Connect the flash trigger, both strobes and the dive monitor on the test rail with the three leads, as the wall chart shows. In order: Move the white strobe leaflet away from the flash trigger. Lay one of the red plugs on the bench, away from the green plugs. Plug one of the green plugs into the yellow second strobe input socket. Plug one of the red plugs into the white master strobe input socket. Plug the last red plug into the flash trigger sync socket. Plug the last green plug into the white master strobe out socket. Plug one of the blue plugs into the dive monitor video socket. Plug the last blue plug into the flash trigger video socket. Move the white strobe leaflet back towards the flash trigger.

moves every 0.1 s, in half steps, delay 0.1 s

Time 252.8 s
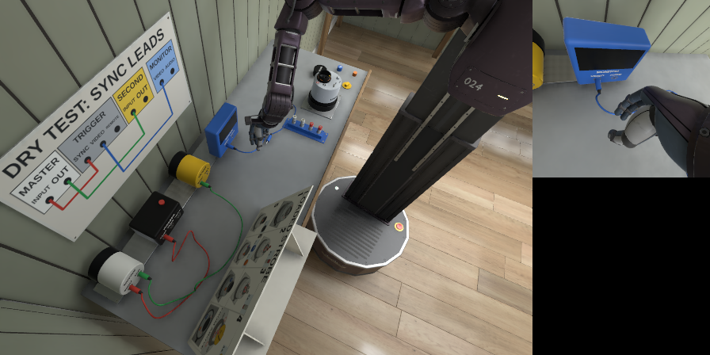C560 R499688394496591459464537586024t513521604i520558605m505558605r492534556l482533550e527592435

R496490495518470505500e493496487
R496490495518470505500e494494490
R493488496517470507500
R495490497517470507500
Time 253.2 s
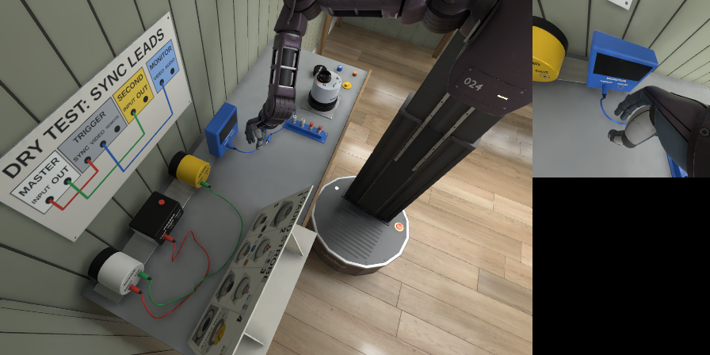C560 R497686393500596472442522578024t513521604i520558605m505558605r492534556l482533550e526592433

R496490498519470506500
R496490498519470506500
R496490495518470505500
R496490495517470507500
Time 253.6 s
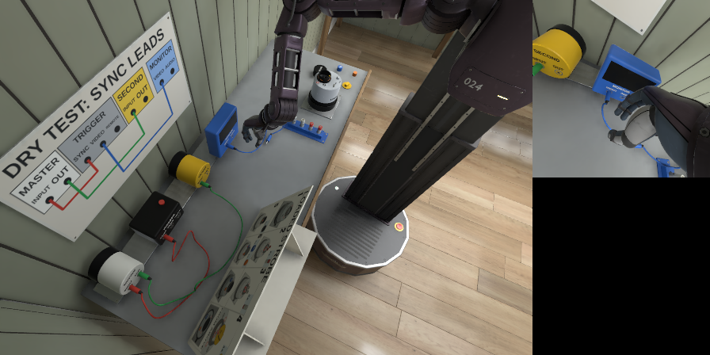C560 R496684394500599484427511567024t513521604i520558605m505558605r492534556l482533550e526592432

R496492498515474506500
R499494497511480504500
R499496497508488502500
R501496498504492502500
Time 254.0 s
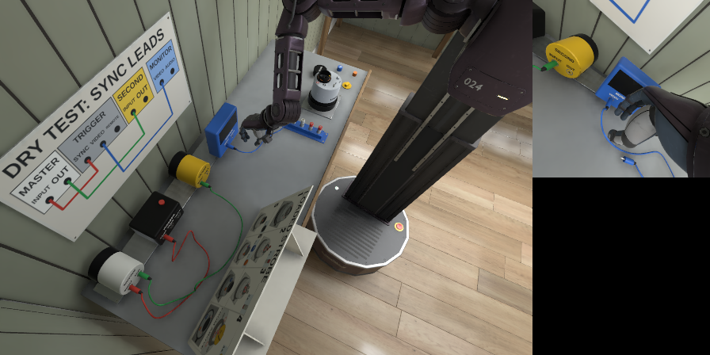C560 R495683393498600495415501552024t513521604i520558605m505558605r492534556l482533550e525592432

hold
hold
R500500500
hold
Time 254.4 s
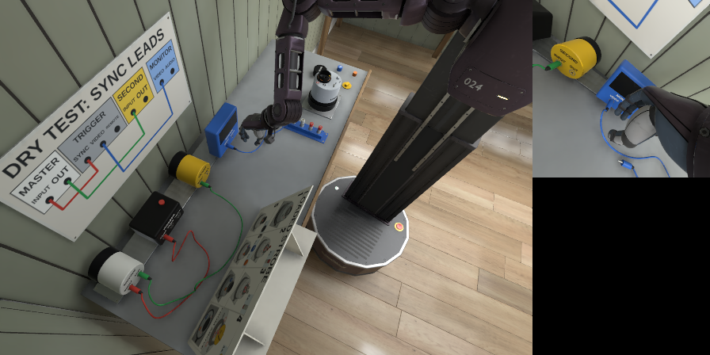C560 R495682393498600497413500549024t513521604i520558605m505558605r492534556l482533550e526592432

B499500500
B493499503
B480497507
R505496503500500500500 B467495511
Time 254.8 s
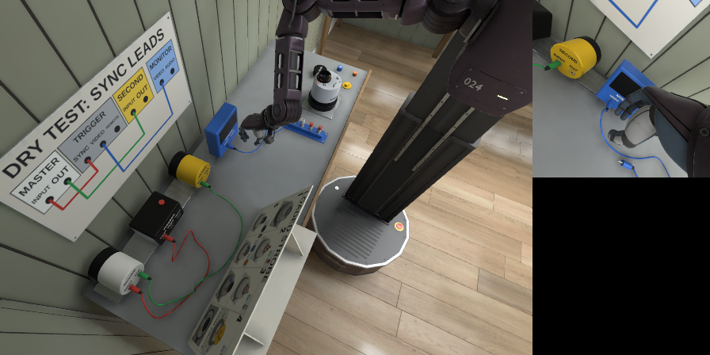C560 R495683393498600497413500549024t513521604i520558605m505558605r492534556l482533550e526592432

B455494515
B447492518
R504498502 B443491519
B444492519
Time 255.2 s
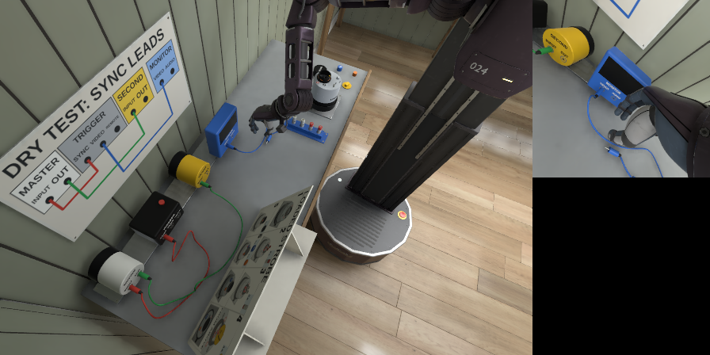C560 R504682404498600497411500545024t513521604i520558605m505558605r492534556l482533550e533592444

B446492519
B453493517
B464495513
B477497508
